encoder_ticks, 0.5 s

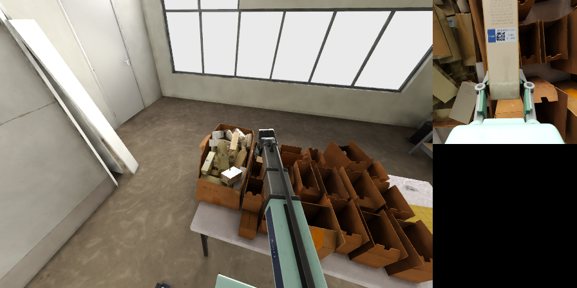R joints -11 94 93 102 -6 -76 20, 766 116 299, 33 -4 -94, -14 -99 0, 42. Torso joints 674. Base. Camera 37 193 974, 74 21 -64, 27 -96 0
1922,3121,93,102,1978,1181,2271,42,674,0,0,2048

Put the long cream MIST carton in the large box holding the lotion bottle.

1921,3122,93,102,1975,1185,2272,31,674,0,-55,2049
